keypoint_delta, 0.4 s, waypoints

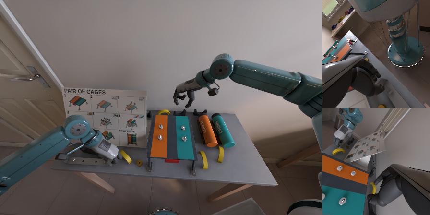R 99 337 387, 0 100 0, -89 0 46, 20, tips 15 23 124, 15 71 125, 6 43 74. L -234 505 197, -25 97 4, -95 -26 16, 21, tips 15 -29 124, 21 -65 125, 4 -65 126. Base. Head -15 43. Camera 1330, 0 68 73, 100 0 0

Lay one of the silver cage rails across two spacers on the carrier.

R500500501504499497496499502t500500499i499501500m500500500 L500512500516504497484496503t502485496i500509497m500506498 B500500500
